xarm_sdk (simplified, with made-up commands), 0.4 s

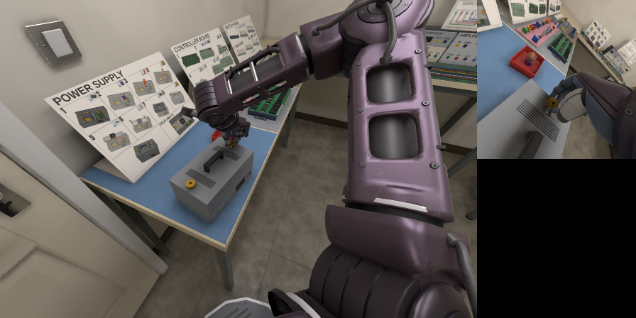R 482 -238 131, 0 1 -100, 52 -86 -1, 16, tips 13 25 104, 20 54 105, 5 53 105, -8 35 47, -18 35 43. Base. Head -31 46. Camera 121 -44 482, 60 -36 -72, -51 -86 0
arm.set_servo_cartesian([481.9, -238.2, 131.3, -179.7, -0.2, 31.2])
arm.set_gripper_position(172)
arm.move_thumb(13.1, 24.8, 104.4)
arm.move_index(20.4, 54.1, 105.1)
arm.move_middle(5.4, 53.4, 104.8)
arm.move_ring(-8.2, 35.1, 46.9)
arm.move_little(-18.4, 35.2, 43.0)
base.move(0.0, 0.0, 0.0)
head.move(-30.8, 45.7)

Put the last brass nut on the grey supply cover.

arm.set_servo_cartesian([482.9, -237.5, 131.7, -179.6, -0.1, 61.5])
arm.set_gripper_position(240)
arm.move_thumb(13.4, 20.8, 104.6)
arm.move_index(20.8, 57.9, 105.0)
arm.move_middle(5.4, 56.9, 105.0)
arm.move_ring(-8.2, 34.5, 46.9)
arm.move_little(-18.1, 35.2, 43.2)
base.move(-0.1, 0.2, 0.0)
